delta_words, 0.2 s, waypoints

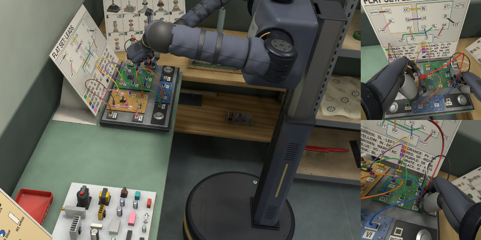R -69 1061 1594, -13 95 -30, -97 -6 22, 0, tips 15 36 124, 16 54 126, 6 45 63, -10 43 56, -22 42 51. L -94 929 1444, 19 84 51, 95 -29 13, 2, tips 18 -34 106, 19 -57 107, 7 -45 63, -11 -43 56, -22 -42 51. Base. Camera 1899, 5 65 76, 100 -7 0

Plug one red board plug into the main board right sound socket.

R right 1 down 7 away 1 tipaway 0 open 1t502511497i502489495m500500500r500499500l501500500 L right 0 close 2t500495498i501506496m500500500r500500500l501501500 B500500500
